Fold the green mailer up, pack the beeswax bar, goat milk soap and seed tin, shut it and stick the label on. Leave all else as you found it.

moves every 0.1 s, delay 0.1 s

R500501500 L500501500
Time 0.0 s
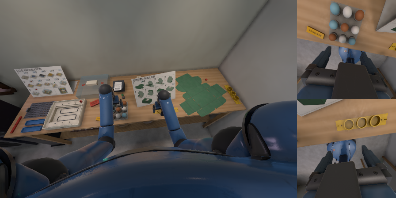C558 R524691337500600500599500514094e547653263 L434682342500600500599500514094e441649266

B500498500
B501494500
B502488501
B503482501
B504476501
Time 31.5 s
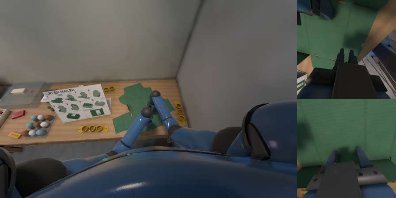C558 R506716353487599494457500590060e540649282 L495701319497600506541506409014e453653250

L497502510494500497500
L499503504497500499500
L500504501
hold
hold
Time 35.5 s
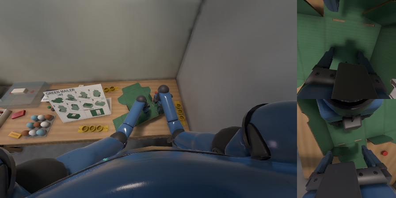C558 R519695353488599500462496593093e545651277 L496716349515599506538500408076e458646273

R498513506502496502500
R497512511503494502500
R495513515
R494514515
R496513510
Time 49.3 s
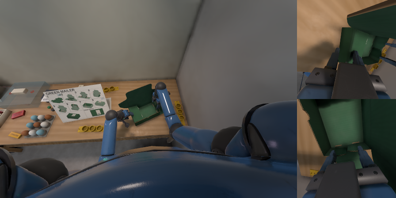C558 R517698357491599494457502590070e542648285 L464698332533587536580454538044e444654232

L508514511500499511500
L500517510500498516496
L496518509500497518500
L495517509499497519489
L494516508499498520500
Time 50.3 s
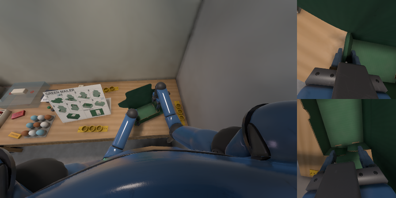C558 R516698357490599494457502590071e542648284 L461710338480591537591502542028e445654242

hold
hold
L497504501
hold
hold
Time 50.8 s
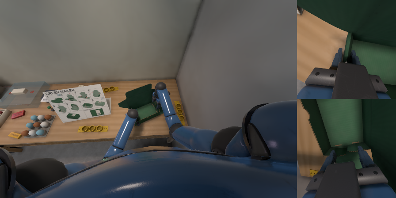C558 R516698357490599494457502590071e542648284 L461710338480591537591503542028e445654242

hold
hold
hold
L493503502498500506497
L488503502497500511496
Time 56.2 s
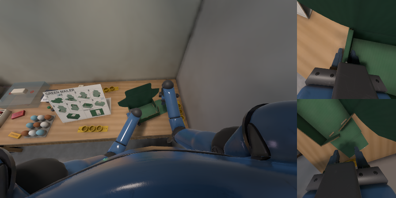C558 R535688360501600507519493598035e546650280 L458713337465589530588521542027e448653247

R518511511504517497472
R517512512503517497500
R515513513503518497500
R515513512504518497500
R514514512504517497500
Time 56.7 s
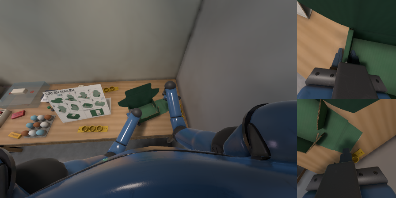C558 R544693366510599512550484585000e547649281 L458713337465589530588521542027e448653247

R514514512504517497500
R515513512504517497500
R515513512504517497500
R515513512503518497500
R515513511503518497500
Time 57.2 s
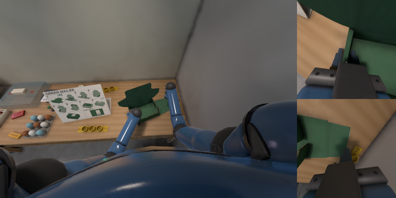C558 R552700372520597515573475563000e548648285 L458713337465589530588521542027e448653247

R515513511504517497500
R514513510504516497500
R508509507502510498500
hold
hold
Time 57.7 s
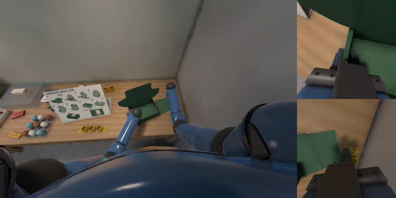C558 R559705376528595514586469541000e548646289 L458713337465589530588521542027e448653247

hold
hold
hold
R499503502
hold
hold
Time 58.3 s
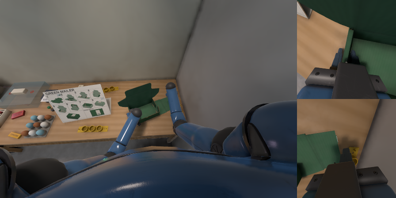C558 R559705376528595514586469541000e548646289 L458713337465589530588521542027e448653247

R499502502
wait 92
R484503492499501502500
R468503483498502504500
R461503480497501505500
R461503480497501505500
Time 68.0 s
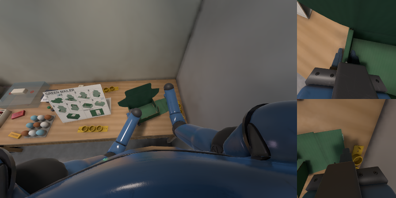C558 R550705371524596512588473540000e546648285 L458713337465589530588521542027e448653247

R461504480497502505500
R462504481497502505500
R462504481497501506500
R463503481497501505500
R465503483498501503500
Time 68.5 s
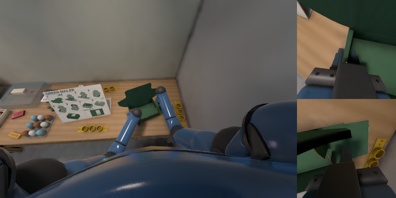C558 R529706360515599507591484539000e542649279 L458713337465589530588521542027e448653247

R472503489
R501505503500500499500
R532507518501500496500
R547509524502500495500
R548509525502500495500
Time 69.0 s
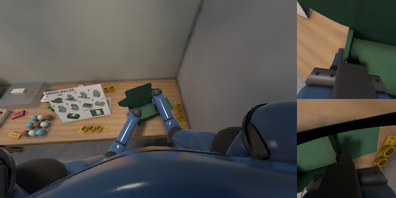C558 R530707360517598507591481538000e543649281 L459713337465589529588521542027e448653247

R548508524502500494500
R547508524503500494500
R547509524503500494500
R544508523502500495500
R528505515501500497500
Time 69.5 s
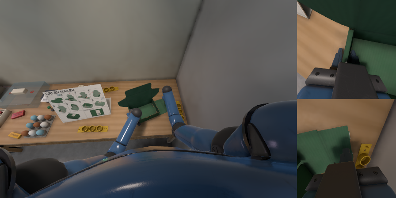C558 R556711372527596511588471537000e548647288 L458713337465589530588521542027e448653247

hold
R501502501
hold
hold
hold
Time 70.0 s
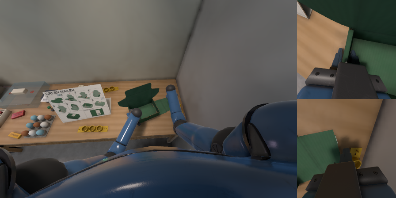C558 R560711375528595512588469537000e548646289 L458713337465589530588521542027e448653247

hold
hold
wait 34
R499506501500500499500
R499511501
R500515501
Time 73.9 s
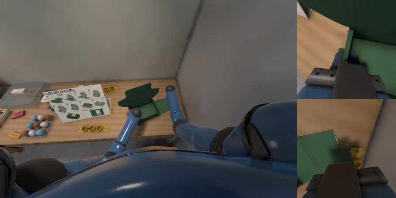C558 R560713374529595512588469537000e548646289 L458713337465589530588521542027e448653247

R499515501
R493510499
R488505497
R490505497500499501500
R494504498
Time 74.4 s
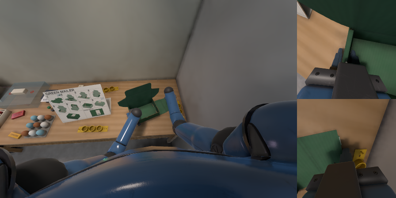C558 R558716374529595513587468537000e547646289 L458713338465589530588521542027e448653247

R496497499
R495487499
R492479498499500501500
R488477496498500503500
R484478495497500506500
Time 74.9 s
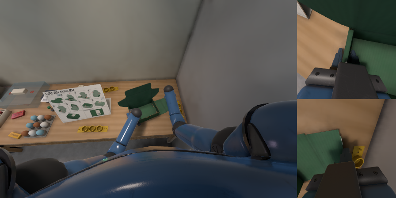C558 R556708373528595512588469537000e547647287 L458713337465589530589521542027e448653247

R481480493496500510500
R477487491496499515500
R475497491497499518540
R481507493498499519500
R489518496498499520500
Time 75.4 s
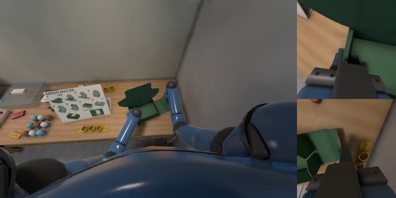C558 R546701369503600508592495539000e549648285 L458713338465589530589521542027e448653247

R496527501498500519500
R497536500498501518540
R496530498498500511529
R496525497498500503500
R498505504
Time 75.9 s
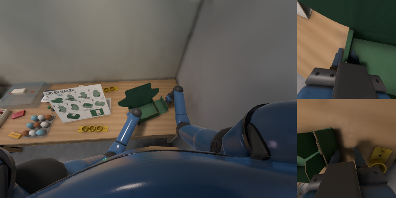C558 R545712368478597505591518538044e552648286 L458713337465589530588521542027e448653247

R497500501501500500500
R493490499501500503500
R489480497500501507500
R485477495500501508500
R480479493499501508500
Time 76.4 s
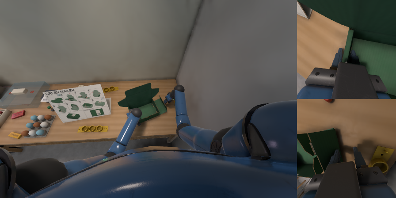C558 R542705367471595507589525538044e553649283 L458713337465589530588521542027e448653247

R475483491497500508500
R472487490496500508500
R470491488495500509500
R467495487495499510500
R463502486496499508500
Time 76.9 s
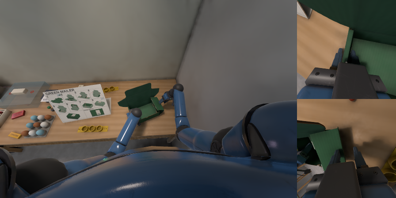C558 R527697361455590501584541536044e551649281 L458713338465589530588521542027e448653247

R462508485497500505500
R469511489500501501500
R479513495503501497500
R487515501508502493500
R493517506512503489496
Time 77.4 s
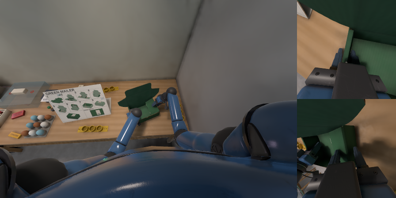C558 R513701356455589505584540536045e548651274 L458713337465589530588521542027e448653247

R496518508514503487500
R498517509514502487489
R499517511514501487500
R500516512514501488490
R503512512514501488493
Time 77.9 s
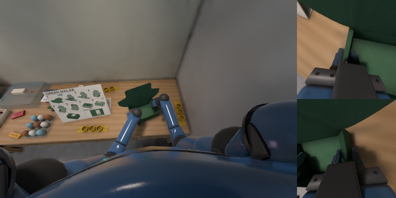C558 R513708360478593529591509539026e547653266 L458713338465589530588521542027e448653247

R504511512512501490500
R504508510507500494500
hold
hold
hold
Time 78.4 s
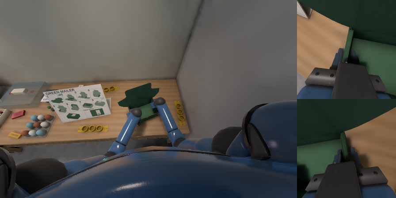C558 R514710363486591540592496540028e547653264 L459713338465589530588521542027e448653247

hold
hold
hold
hold
hold
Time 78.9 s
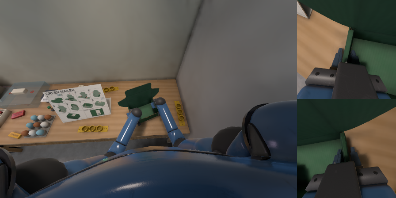C558 R514710363487591540592496540028e547653264 L458713338465589530588521542027e448653247

hold
hold
hold
hold
hold
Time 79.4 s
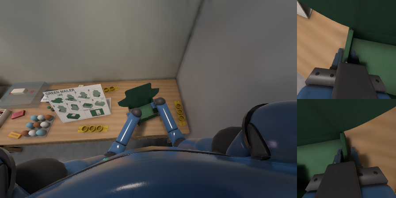C558 R514711363487591540592496540027e547653264 L458713338465589530588521542027e448653247

hold
hold
hold
hold
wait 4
R503501506503500496497
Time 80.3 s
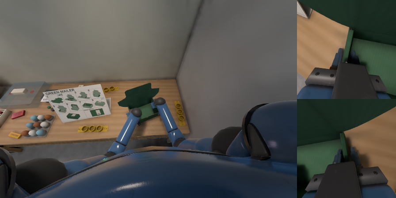C558 R514711363487591540592496539027e547653264 L458713338465589530588521542027e448653247

R506501510507500492496
R505502509507500490500
R504503507505501490500
R504504505503501493500
R503505505 L497511500502501502508
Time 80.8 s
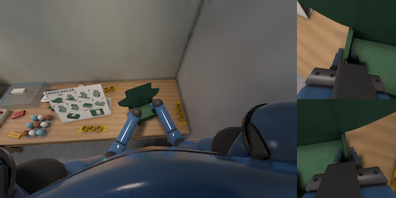C558 R515711364498588547590481539025e546653264 L459713338465589530588521542027e449653248

R504510504
R504515504
R505518503
R506521502
R507525501
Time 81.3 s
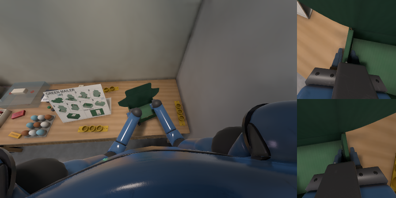C558 R515712366500588548590479538026e546653265 L459714339465589530588521542027e449653249

R507528501
R506527501500499499508
R506524501
R505519502
R504514502
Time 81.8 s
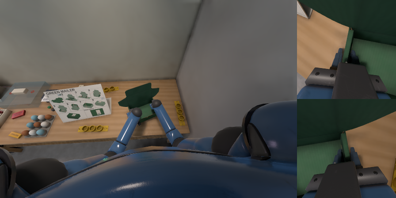C558 R516713366500588547590479538027e546653266 L459714339465589530588521542027e449653249

R504513503
hold
hold
hold
hold
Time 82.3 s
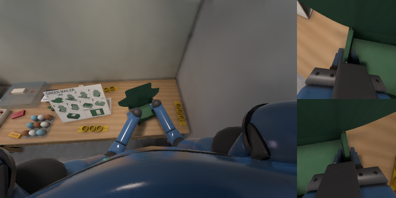C558 R516713365501588547590479538027e546653265 L459713338465589530588521542027e449653248

R504509503502499500517 L498509500502501502517
R504505503 L498506500
R503502503 L498503500
R503498503 L497499500
R502490502501499501500 L498492500
R501481501 L499482500
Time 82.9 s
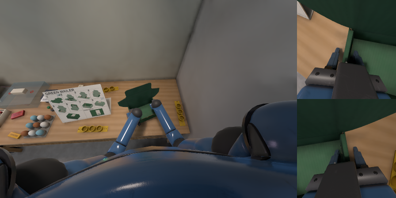C558 R516711364502588548590478538044e546653263 L458712337464588530588522542044e448653245

R500470499 L500471500
R500463499 L500463499
R500460500 L500460499
R500463500 L500463500
R500479500 L500478501
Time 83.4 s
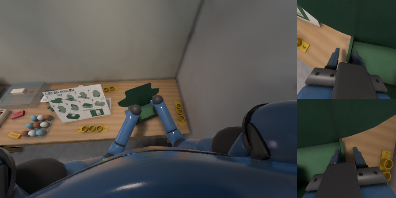C558 R516692364501588548590478538044e546653263 L458693337464588532588521542044e448653246

R499494501
hold
R500502500
hold
hold
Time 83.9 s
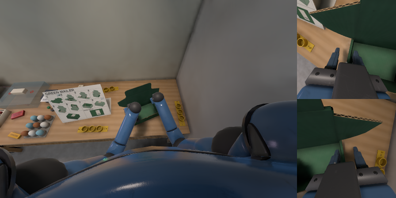C558 R516689364501588548590479538044e546653263 L458689337464588532588521542044e448653246

R500501499 L500501499
R501501499 L500501498
hold
hold
hold
R500492479496500502500 L480501493499495497500
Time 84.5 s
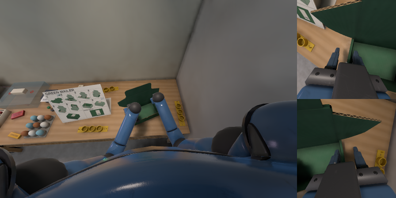C558 R516688364501588548590479538044e546653263 L458689336464588532588521542044e448653245

R500483458493499503500 L459501487499491495500
R500479450492498503500 L451502483499489494500
R500478450491499504500 L451501483499489494500
R501479450491499504500 L451501484498489494500
R501480451491499504500 L452502485498489494500
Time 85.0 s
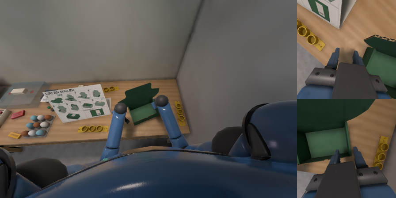C558 R517677339493593535590491542044e551654252 L433689329469592523581513558044e444654238

R501480452493499505500 L452502485499488494500
R501480455496499506500 L452501485499488495500
R500488471498499504500 L452501484498489495500
R500497489 L452501484498489495500
L452501485498489495500
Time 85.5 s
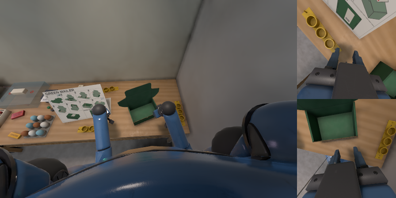C558 R516669322486595529590500544044e555653243 L406689320476596514568506574044e443654238

L451501486498489494500
L451501486498488494500
L452501485498488495500
R500501499 L453501485499489495500
L453501484499489495500
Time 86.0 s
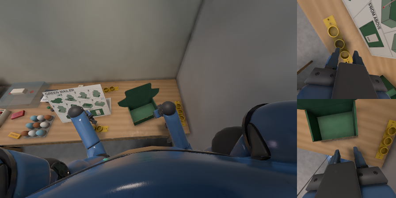C558 R517669321486595528590500544044e555653242 L380689312485599507551502586044e436653246

L452501485498489495500
L452501485498489494500
L452500486498489494500
L452500486498489495500
L453500485498489495500
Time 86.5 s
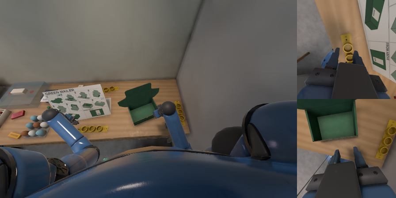C558 R517669321486595528590500544044e556653242 L354689304495600502532500595044e419648255

L456500486499489495500
L473500491499493497500
hold
L501501500
hold
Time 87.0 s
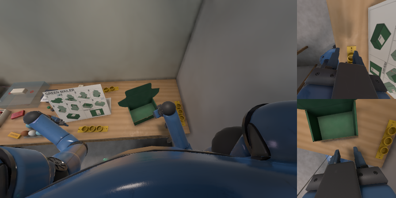C558 R517669321486595528590500544044e556653242 L342689300501600500522500598044e408644259

hold
hold
hold
R499500500
L500501500
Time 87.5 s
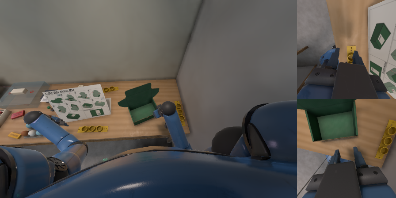C558 R516669321486595528590500544044e556653242 L342689300500600500522500598044e409644259

hold
hold
B500502500
B500506500
B501512500
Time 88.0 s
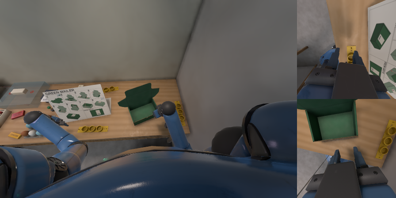C558 R516669321486595528590500544044e555653242 L341689300500600500522500598044e408644258

B502519500
B502525500
B503531500
B503536500
B504540500
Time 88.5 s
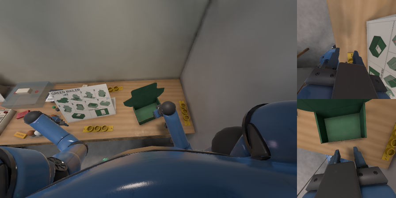C558 R516669321486595528590500544044e555653242 L341689300500600500522500598044e408644258

B504544500
B504548501
B504552501
B505555500
B505557500
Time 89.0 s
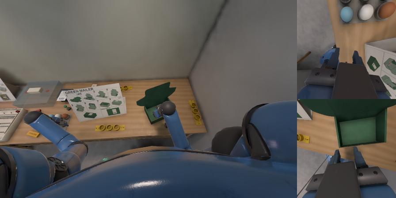C558 R516669321486595528590500544044e555653242 L341689300500600500522500598044e408644259

B505558500
B505559500
B505559500
B505559500
B505557500
